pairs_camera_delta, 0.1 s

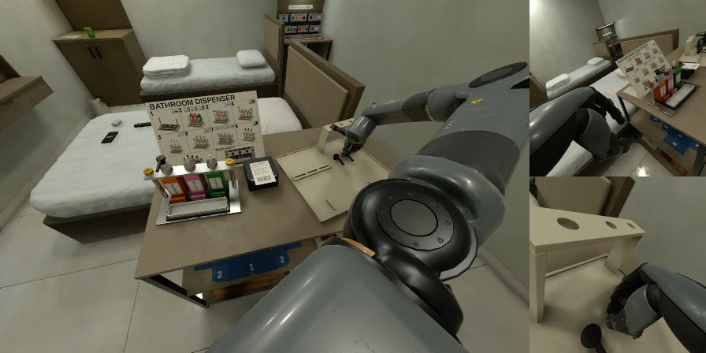R 377 -113 818, -6 58 81, 71 -55 44, 20, tips 17 27 123, 25 65 125, 6 63 125, -13 40 66. L -629 64 294, 34 58 74, -15 81 -57, 12, tips 17 -26 124, 25 -67 125, 6 -44 75, -13 -40 66. Base. Head -38 48. Camera 565, 0 -67 -74

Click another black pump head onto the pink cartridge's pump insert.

R: position x=+0 y=+0 z=+0 grip=-5 thumb thumb_x=+1 thumb_y=+8 thumb_z=-1 index index_x=+0 index_y=-3 index_z=-1 middle middle_x=+0 middle_y=-2 middle_z=-1 ring ring_x=+0 ring_y=+0 ring_z=-1 | L: position x=+0 y=+0 z=+0 thumb thumb_x=+1 thumb_y=+0 thumb_z=+0 index index_x=+0 index_y=+1 index_z=+0 middle middle_x=+0 middle_y=+0 middle_z=+0 ring ring_x=+0 ring_y=+0 ring_z=+0 | base forward=+0 left=+0 turn_left=+0.0
